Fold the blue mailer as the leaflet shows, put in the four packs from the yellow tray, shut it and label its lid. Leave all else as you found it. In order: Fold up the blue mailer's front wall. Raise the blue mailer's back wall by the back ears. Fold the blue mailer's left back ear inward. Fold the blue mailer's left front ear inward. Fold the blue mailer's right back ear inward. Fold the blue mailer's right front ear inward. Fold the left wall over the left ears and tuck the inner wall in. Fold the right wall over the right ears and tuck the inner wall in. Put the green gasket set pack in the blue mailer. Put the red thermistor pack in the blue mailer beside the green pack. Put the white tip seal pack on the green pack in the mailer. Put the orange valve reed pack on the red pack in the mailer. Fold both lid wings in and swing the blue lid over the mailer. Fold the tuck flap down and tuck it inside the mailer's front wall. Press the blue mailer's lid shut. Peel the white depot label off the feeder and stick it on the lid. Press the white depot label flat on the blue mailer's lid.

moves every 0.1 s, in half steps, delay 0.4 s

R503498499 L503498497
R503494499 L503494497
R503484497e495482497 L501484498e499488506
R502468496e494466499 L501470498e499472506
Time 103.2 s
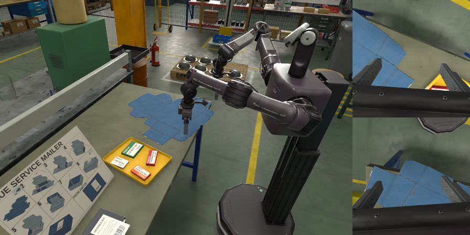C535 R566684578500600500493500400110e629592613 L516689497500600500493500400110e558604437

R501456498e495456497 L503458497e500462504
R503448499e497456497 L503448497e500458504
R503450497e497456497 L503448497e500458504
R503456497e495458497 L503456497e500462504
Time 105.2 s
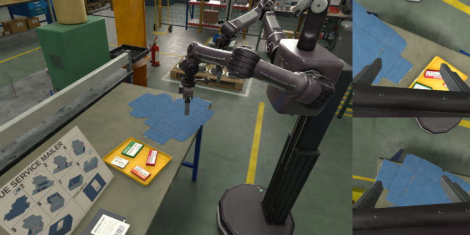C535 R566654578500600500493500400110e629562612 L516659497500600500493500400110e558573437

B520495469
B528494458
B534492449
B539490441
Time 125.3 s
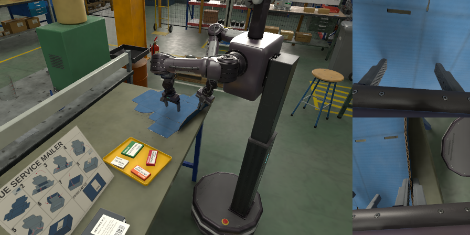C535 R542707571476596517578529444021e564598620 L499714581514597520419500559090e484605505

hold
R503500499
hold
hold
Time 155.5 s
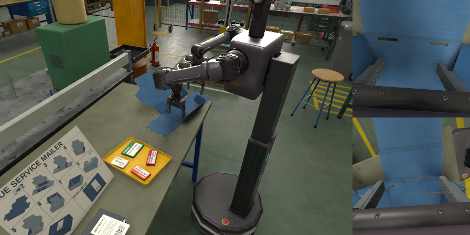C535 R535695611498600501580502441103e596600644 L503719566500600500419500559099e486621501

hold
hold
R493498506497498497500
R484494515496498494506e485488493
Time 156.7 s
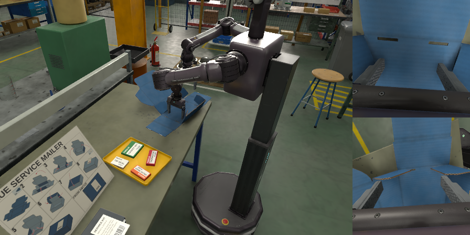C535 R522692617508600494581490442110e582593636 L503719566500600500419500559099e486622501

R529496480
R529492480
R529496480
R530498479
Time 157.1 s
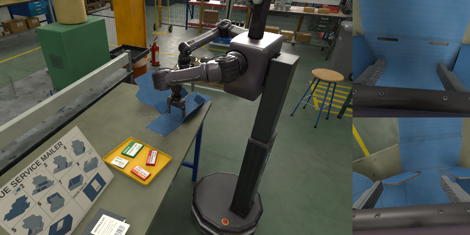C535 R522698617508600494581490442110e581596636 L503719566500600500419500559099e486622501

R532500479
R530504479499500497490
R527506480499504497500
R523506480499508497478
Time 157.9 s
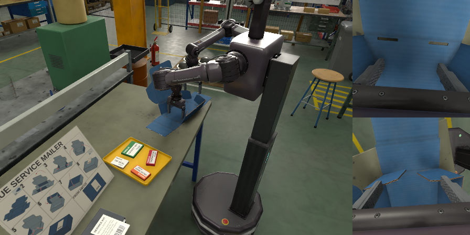C535 R533697608508600495579491439096e588596640 L503719566500600500419500559099e486622501

hold
hold
R503506499503500503500
R503510497506502507490 L502510496500502500495
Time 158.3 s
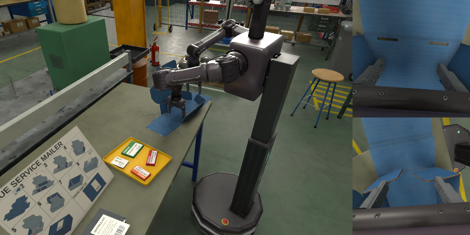C535 R534698607508600495576491436088e588596641 L503719566500600500419500559099e486622501

R503512497503500503500 L499498493500500500500
R498512499502498501480 L494486484498500499490
R496514500501498503500 L478476466500500500469
R496512498503498503484 L465472448500500500490
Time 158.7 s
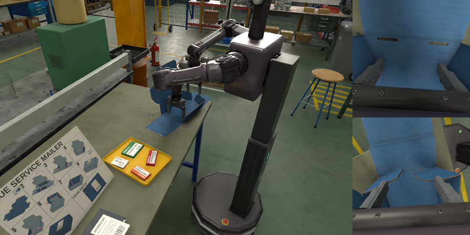C535 R535698607505600497576494435088e589596641 L503719566500600500419500559099e486622501

R497512497505496504500 L454466432500506500500
R497510497504494506491 L449460425500516500482e488462422
R496512498505494509500 L449470425500548500500e493462429
R496512498508496510492 L451480431500580500460e498464437
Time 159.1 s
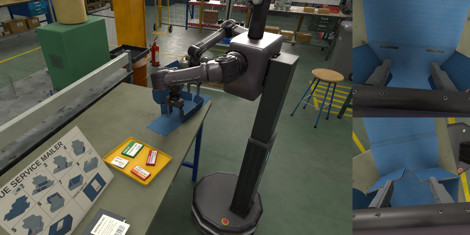C535 R533700608503600498577496436057e589597641 L499715559500600499419501558068e484619493

R496514498509494513500 L453492434498596499460
R496512498510492516500 L454498437496602500460
R500516500 L455508435493604501460
R504518500 L455516435492604503460
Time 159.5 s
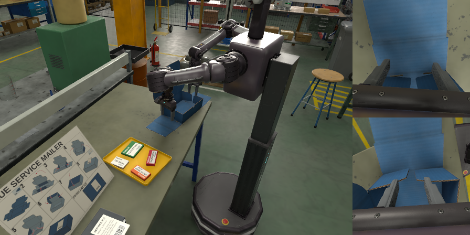C535 R532701607497600503579504439039e589597641 L487708543500600500444500583070e482611476

L455522440490596502461e503484479
L461528447490584502500
L475534464495552502500
L488536479497522501500
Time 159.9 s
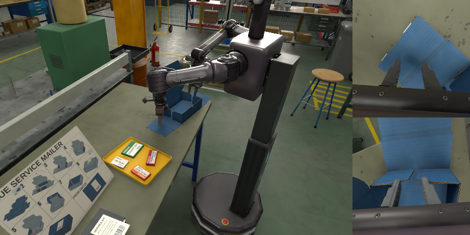C535 R531701607490599508580513442038e590597641 L477710529498600496519505598039e484607466

L496522494
L500506500
hold
hold
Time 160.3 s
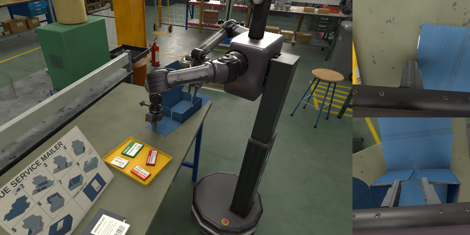C535 R531701607489599508580513442038e590597641 L471717520495600493558509581000e484607464

hold
hold
L501498503
L500498504
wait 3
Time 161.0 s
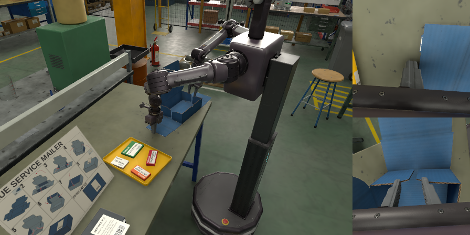C535 R531701607489599508580513442038e590597641 L470718520494600493558509581000e484607465

L503502499
L503506499
L503508499501500498500
L502508501
L505506504
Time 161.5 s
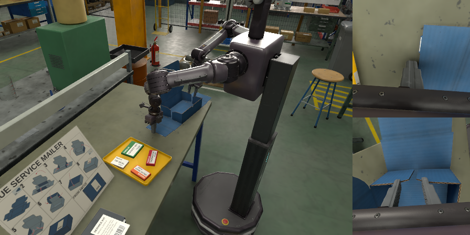C535 R531701607489599508580513442038e590597641 L470718520494600493558509581000e484607465

R507516499499498497500 L508506510
L509504513501500498500
L511504514504500495500
L509500513513500491500
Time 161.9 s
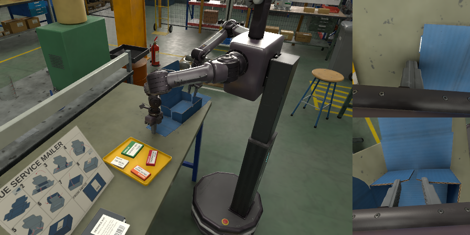C535 R531701607489599508580513442038e590597641 L470719520495600493558508581000e484608465

L510494511522500486500
L509488509526500481500
L508482510530502479500
L508476512532502478500
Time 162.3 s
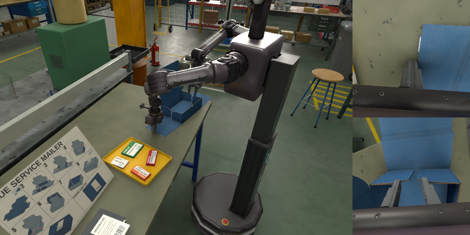C535 R531701607489599508580513442038e590597641 L471719521497600495558506581000e484608464

L509472513535500477500
L510468516535500477500
L511466518535500477500
L514464522535500477500
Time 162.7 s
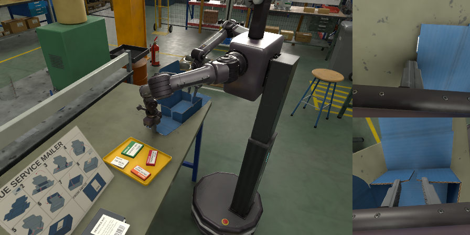C535 R531701607489599508580513442038e590597641 L472717521511598514557482580000e488607453

L516464523532500478500
L519464526529502480500
L520464529523502484500
L523472531517500488500
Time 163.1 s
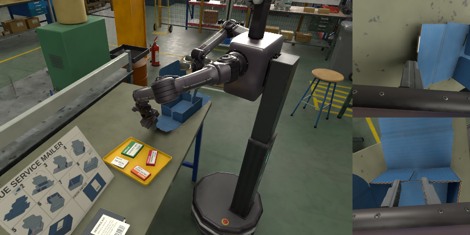C535 R531701607489599508580513442038e590597642 L473711523527588538551453572000e492607446

L523480531512500492500
L520490527
L519500524
L517510521
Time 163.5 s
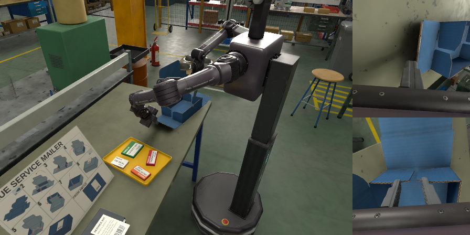C535 R531701607489599508580513442038e590597642 L476703528539575554543434561000e494607444

L513516515
L509514509
L505504504
hold
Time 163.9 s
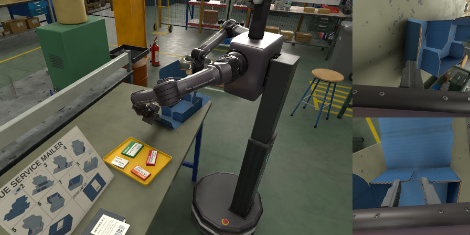C535 R531701607489599508580513442038e590597641 L480702533540572557542431558000e493608445

hold
L504496506502496501539
L507494510505494504540
L509492513508492506540
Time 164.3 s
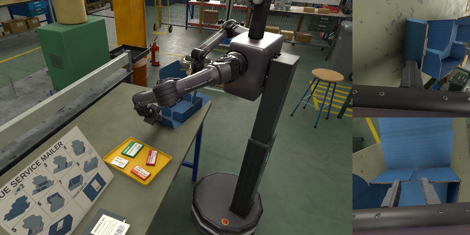C535 R531701607489599508580513442038e590597641 L481704534541572557542430558000e493609445

L512492517510490507540
L516494523511486510540
L520496529513482510540
L521500532515482509533
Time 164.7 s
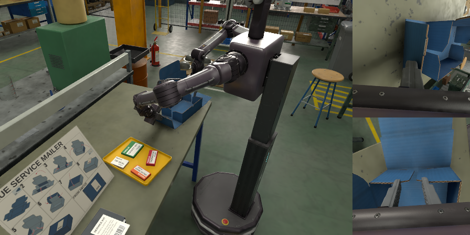C535 R531701607489599508580513442038e590597641 L481703535537571560541430558008e494608443

L519504531516484508515
L521508530515484507500
L521508530512484508500
L521508530511486510500
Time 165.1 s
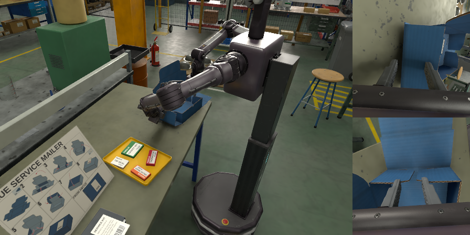C535 R531701607489599508581513442038e590597641 L484702540525567570539427556065e498609438

L519506531507488510489e491512515
L518494533498494508500
L514480537490498511496
L517478539483500512500
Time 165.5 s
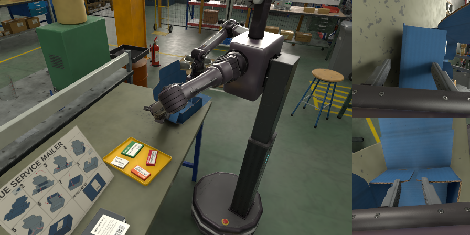C535 R531701607489599508581513442038e590597641 L488704547511560579537424553073e499612438

L522482539477500516500
L525490536471500520500
L526496534467502524500
L520504527461502526500
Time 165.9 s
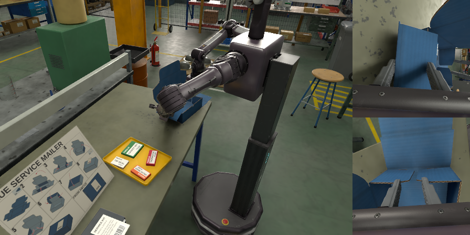C535 R531701607489599508581513442038e590597641 L492702554503563578540428557059e496612441

L516508518459500527503
L508512510460500530500e462506610
L504518506460500530495e468508622
R506516501 L497536505462500524500e480514623
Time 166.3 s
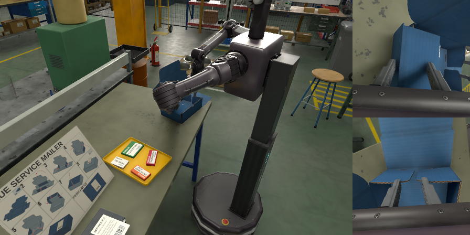C535 R531701607489599508580513442038e590597641 L497700561492579561550450571058e489613453

L490538508468500521483e492518607
L484540501474500519500
L486542498480500515490
L485540493484500510494
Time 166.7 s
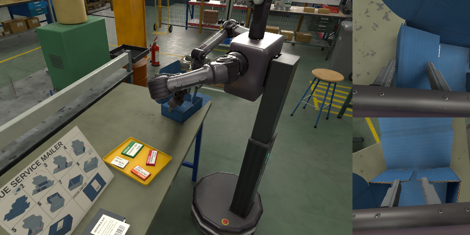C535 R531701607490599507581513442038e590597641 L498703563474589537557483580061e483615476

L491534491489500506500
L494522493
L498508495497500501469
L496502494
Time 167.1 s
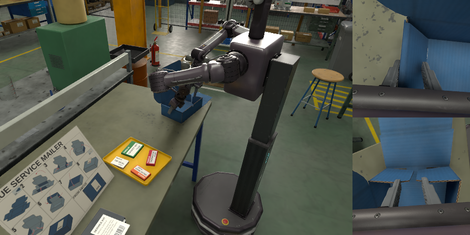C535 R531701607490599507581512442038e590597641 L495711563463590521558505581038e484619490

L495500491
L492500488
R500500500500500500500 L500500500500500500500
hold
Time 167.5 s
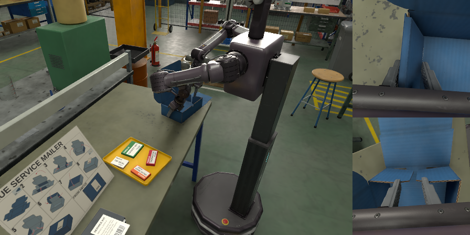C535 R531701607490599507581512442038e590597641 L494715563461590518558508581038e484620491

hold
hold
L498502495492498507497
L498502495492498507497
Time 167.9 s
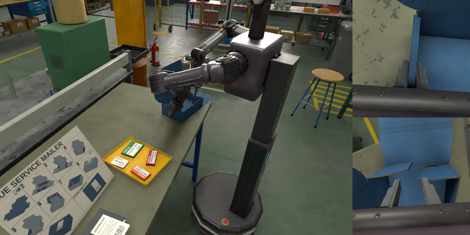C535 R531701607491599507581512442039e590597641 L494714562466591522559502581009e484619486

L498504495492498507497
L496506494492498507503
L496510494494498508500
L494514493493498510500
